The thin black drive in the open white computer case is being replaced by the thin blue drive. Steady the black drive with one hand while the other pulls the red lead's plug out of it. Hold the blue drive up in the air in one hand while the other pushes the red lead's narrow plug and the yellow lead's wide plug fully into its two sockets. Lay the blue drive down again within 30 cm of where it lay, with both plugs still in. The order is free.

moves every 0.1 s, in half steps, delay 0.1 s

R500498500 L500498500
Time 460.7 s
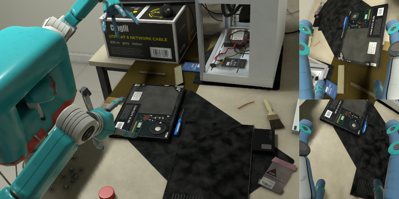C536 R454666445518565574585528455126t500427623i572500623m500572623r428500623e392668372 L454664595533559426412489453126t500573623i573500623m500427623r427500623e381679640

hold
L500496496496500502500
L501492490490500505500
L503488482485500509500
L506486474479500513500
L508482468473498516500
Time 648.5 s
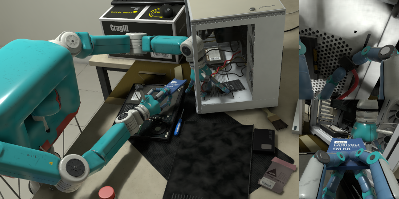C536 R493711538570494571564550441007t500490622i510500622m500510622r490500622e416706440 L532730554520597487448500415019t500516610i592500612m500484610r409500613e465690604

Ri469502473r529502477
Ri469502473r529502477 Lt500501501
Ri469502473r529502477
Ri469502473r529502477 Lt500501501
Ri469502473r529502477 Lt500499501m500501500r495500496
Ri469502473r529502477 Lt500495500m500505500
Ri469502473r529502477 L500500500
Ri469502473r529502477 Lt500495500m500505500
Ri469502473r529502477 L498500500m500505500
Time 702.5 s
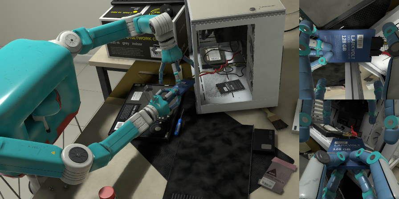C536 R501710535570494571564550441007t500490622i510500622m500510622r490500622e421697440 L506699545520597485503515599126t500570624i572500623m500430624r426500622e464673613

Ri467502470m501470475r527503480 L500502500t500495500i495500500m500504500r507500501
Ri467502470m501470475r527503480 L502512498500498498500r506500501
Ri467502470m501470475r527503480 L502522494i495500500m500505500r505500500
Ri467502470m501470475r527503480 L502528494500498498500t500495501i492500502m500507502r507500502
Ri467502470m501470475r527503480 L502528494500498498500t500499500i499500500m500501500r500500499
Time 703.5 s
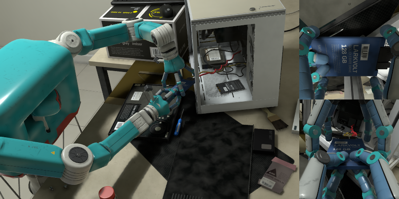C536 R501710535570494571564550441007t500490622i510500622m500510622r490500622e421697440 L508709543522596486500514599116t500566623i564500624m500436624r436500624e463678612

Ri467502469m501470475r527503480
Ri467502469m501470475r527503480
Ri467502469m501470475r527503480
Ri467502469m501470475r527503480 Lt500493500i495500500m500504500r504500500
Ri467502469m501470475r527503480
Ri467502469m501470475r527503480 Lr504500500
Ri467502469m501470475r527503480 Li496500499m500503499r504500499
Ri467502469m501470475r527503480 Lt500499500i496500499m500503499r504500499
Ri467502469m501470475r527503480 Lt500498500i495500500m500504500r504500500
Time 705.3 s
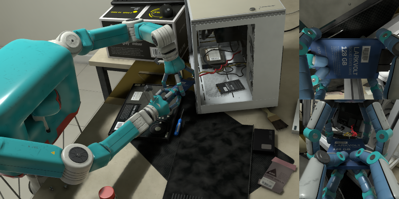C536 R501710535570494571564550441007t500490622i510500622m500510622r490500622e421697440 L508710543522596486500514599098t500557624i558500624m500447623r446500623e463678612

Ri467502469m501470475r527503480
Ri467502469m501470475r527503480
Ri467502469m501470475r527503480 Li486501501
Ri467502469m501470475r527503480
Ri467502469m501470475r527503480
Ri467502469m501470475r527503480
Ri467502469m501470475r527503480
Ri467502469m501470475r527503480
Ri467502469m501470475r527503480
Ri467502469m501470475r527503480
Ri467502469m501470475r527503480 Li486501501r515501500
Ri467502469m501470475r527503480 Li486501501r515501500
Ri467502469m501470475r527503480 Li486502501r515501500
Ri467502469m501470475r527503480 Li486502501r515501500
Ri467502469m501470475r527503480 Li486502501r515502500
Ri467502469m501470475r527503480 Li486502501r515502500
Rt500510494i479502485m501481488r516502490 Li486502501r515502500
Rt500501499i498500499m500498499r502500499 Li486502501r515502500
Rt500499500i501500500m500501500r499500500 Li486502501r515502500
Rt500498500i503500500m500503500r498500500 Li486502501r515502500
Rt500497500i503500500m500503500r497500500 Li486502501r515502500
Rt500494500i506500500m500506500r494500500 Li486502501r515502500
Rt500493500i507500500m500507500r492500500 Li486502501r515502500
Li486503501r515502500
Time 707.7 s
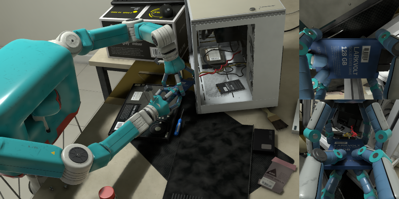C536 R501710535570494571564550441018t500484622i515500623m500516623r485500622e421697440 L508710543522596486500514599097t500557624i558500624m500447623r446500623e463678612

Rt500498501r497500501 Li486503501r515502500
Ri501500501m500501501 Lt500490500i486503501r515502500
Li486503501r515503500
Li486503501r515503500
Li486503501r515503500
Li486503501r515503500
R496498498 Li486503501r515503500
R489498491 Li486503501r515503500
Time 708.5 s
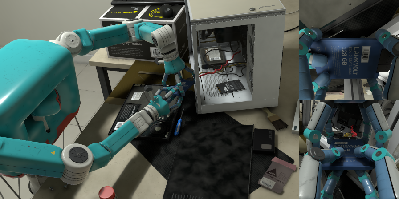C536 R501710535570494571564550441026t500481623i520500623m500520623r480500623e421697440 L508710543522596486500514599097t500557623i558500624m500447623r446500623e463678612

R481498481 Li486503501r515503500
R474498474 Li486503501r515503500
R466500466 Li486503501r515503500
R457502457 Li486503501r515503500
R462500464e493498445 Li486503501r515503500
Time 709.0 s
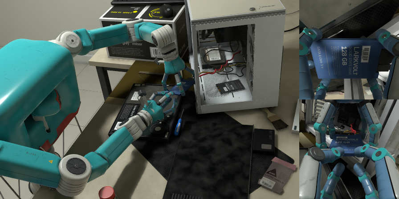C536 R494711528570494571564550441026t500481623i520500623m500520623r480500623e421699431 L508710543522596486500514599097t500557623i558500624m500447623r446500623e463678612

R479498483 Li486503501m500513500r515503500
Li486503501r515503500
Li486503501r515503500
Li486503501r515503500
R493490492498500502500 L502500508500496500500i486503501r515503500
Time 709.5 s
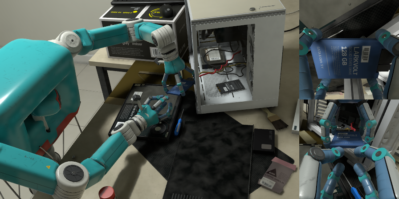C536 R490711524570494571564550441026t500481623i520500623m500520623r480500623e420699424 L508710543522596486500514599097t500557623i558500624m500447623r446500623e463678612

R480478473496500506500 L506510526500492506500i486503501r515503500
R467468456492500507500 L512516541499486510500i486504501r515503500
R457464445489500509500e512422429 L513514543499478510500i486504501r515503500
R454462439487500511500 L514512539501476510500i486504501m500512500r515503500
R454458437487500511500 L516512535501474512500i486504501r515503500
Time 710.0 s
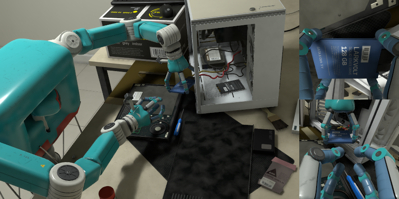C536 R482705514570503571561550438026t500481623i520500623m500520623r480500623e422687412 L511714551517598488486514598097t500557623i558500624m500447623r446500623e461678615

R454458437489500511500 L520512529501474512500i486504501r515503500
R452458437489500511500e486408441 L525512524501476510500i486504501r515503500
R452458439487500511500e483384451 L527510520504476508500i486504501r515503500
R454458439487500511500e476372462 L529510516504474508500i486504501r515504500
R454458439489500511500e468366474 L531510512504474508500i486504501r515504500e509500487
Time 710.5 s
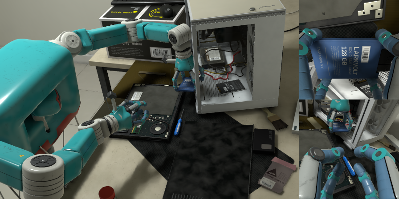C536 R469695496569519570555548432026t500481623i520500623m500520623r480500623e420660394 L517718558509599493462510592097t500557623i558500624m500447623r446500623e462679613

R454458439489500511500e455362481 L534512508503474510500i486504501r515504500e520508469
R457460443489500511500e449378487 L536512506503476510500i486504501r515504500
R461464450489500509500e445400487 L536512504505478508500i486504501r515504500
R467470458492500507500e449424489 L538510502506480506500i486504501r515504500
R474478468494500508500e458442495 L540510500506482506500i486504501r515504500
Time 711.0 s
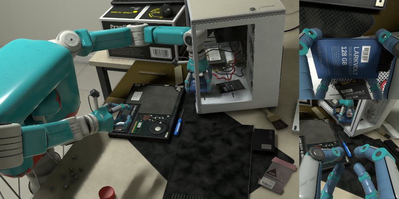C536 R458685480567533567550546427026t500481623i520500623m500520623r480500623e407627389 L527722560500600498441502581097t500557623i558500624m500447623r446500623e468680604

R483484479496498506500e470458500 L534508502504488506500i486504501r515504500
R491490491e486480501 L516502501502496502500i486504501r515504500
R496496500498500500500e498496502 Li486504501r515504500
Li486504501r515504500
L500496502500500500500i486504501r515504500
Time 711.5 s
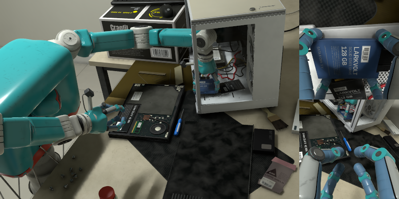C536 R455683476565537566549546426026t500481623i520500623m500520623r480500623e400617388 L532724561497600500435498576097t500557623i558500624m500447623r446500623e472680597

Li486504501m500511500r515504500
R498496500 L498496500i486504501r515504500
L498500500i486504501r515504500
L500504500500500504500i486504501r515504500
L502506500i486504501r515504500
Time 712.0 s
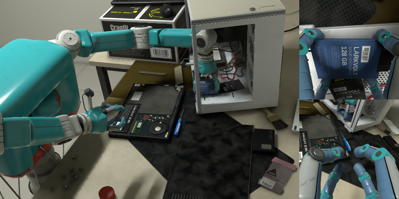C536 R455683476565537566549546426026t500481623i520500623m500520623r480500623e400617388 L532725561496600500435497576097t500557623i558500624m500447623r446500623e472680597

L502506500500500502500i486504501r515504500
L500508502i486505501r515504500
L500510502i486505501r515504500
L500498500i486505501r515504500
Li486505501r515504500
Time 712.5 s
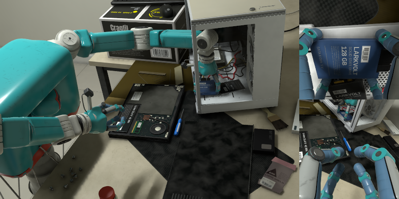C536 R454683476565537566549546426026t500481623i520500623m500520623r480500623e400617388 L533726561495600500435497576097t500557623i558500624m500447623r447500623e473681595

Li486505501r515504500
Li486505501r515504500
L498498502i486505501r515504500
Li486505501r515504500
Lt500493500i490503501m500508500r510503500
Lt500498500i497501500m500502500r503501500
Lt500501500i501500500m500499500r499500500
Lt500502500i502500500m500498500r498500500
Lt500503500i503500500m500497500r497500500
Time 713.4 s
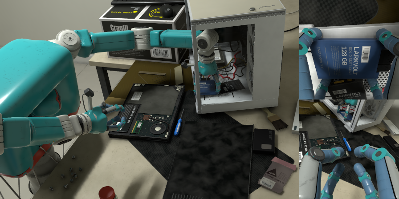C536 R455683476565537566549546426026t500481623i520500623m500520623r480500623e400617388 L533726561494600500435497576100t500559623i560500623m500446623r445500623e473681595

Lt500504500i504500500m500494500r495500500
Lt500507500i509500500m500489500r489500500
Li506500500m500488500r489500500
Lt500502500i501500500m500489499r494500500
Lt500499500i497500500r499500500
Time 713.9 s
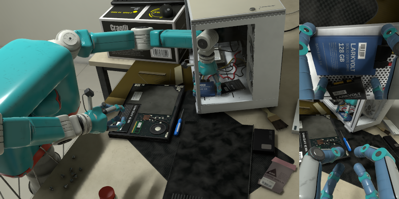C536 R455683476565537566549546426026t500481623i520500623m500520623r480500623e400617388 L533726561494600500435497576119t500567623i568500623m500434623r434500623e473681595

Lr502500500
Lm500502500
Lm500504500
hold
Lm500503500
Lr501500500
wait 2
L496486502500500498500r499500500
L494476502500500494500r499500500
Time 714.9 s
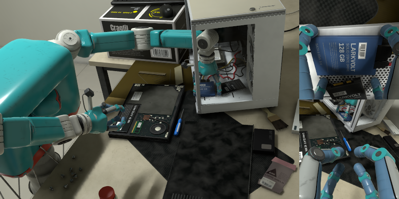C536 R455683476565537566549546426026t500481623i520500623m500520623r480500623e400617388 L533726561494600500435496576116t500565623i565500624m500436623r436500623e473681595

L492468502501500490500
L490464499499500486500
L482460501499500480500r501500500
L472462502499500480500
L478474501499500488500
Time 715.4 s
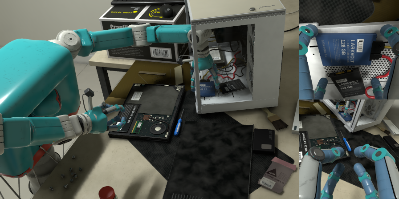C536 R455683476565537566549546426026t500481623i520500623m500520623r480500623e400617388 L531718561506600500435504576116t500565623i565500624m500436623r435500623e470678602

hold
hold
hold
L468496496500500492500t500496500i497500499m500505500r504500500
L438498490499500486500t500488500i489500499m500513500r512500500
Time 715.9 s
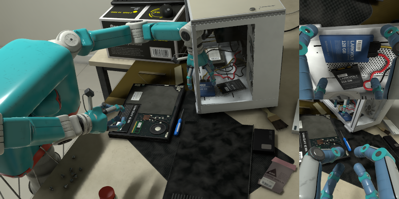C536 R455683476565537566549546426026t500481623i520500623m500520623r480500623e400617388 L528715561511599500435508576116t500565623i565500624m500436623r436500623e468678606

L431498490499500484500i489500500m500513500r512500500
L435498486499500484500t500491500i488500500m500513500r512500500
L441498480497500486500t500495500i487500500m500513500r512500500
L445498477499500486500t500496500i488500500m500513500r512500500
L450498469499500486500t500495500i488500500m500512500r512500500
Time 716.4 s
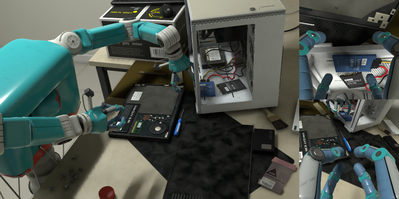C536 R455683476565537566549546426026t500481623i520500623m500520623r480500623e400617388 L512715557526597499437518575087t500552623i550500623m500452623r451500623e459678616

L456496463499500486500t500493500i488500500m500512500r512500500
L463496456499500486500t500491500i488500500m500512500r512500500
L471496450499500486500t500491500i488500500m500512500r512500500
L479498445501500486500t500488500i488500500m500512500r512500500
L485498443501498486500t500488500i488500500m500512500r512500500
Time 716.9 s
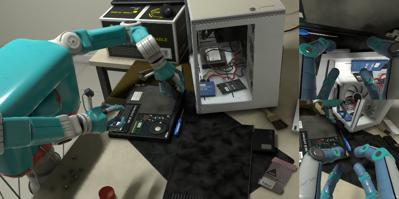C536 R455683476565537566549546426026t500481623i520500623m500520623r480500623e400617388 L501715546539592499440527575059t500542623i533500623m500469623r468500623e461682614

L490498441499498486500t500488500i488500500m500511500r512500500e529514450
L496498440499500486500t500488500i495500500m500505500r506500500e531500452
L504496440499500486500t500488500i494500500m500504500r506500500e531498448
L510496442499500486500t500496500i497500499m500503499r503500499
L515498445499500486500t500497498i490500497m500509497r510500497
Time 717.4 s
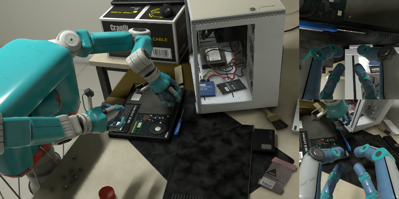C536 R455683476565537566549546426026t500481623i520500623m500520623r480500623e400617388 L500715527552585499444535575027t500522623i520500623m500482623r481500624e470686596

L521498447499500486500t500497500i499500500m500501500r501500500
L531496452499500486500t500495498i496500498m500504498r505500498
L539496458499500488500t500499501i502500501m500497501r497500501
L546498465499500488500t500501500i499500500m500500501r500500499
L554498473499500486500t500497499i495500498m500504498r504500498
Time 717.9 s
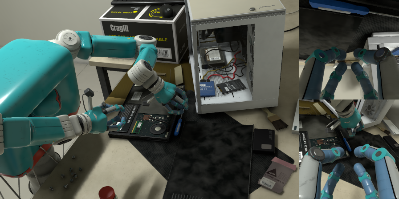C536 R455683476565537566549546426026t500481623i520500623m500520623r480500623e400617388 L509715514562578499448542574020t500519622i515500622m500486622r486500622e474688584

L561496480497500486500t500500501i501500500m500499500r499500500
L567498486497500488500t500497499i496500498m500504498r504500499
L573496492497502488500t500494498i493500497m500507497r507500497
L578496497499502488500t500499500i501500501m500499501r499500501
L582496499499500488500t500497499i498500499m500502499r502500499
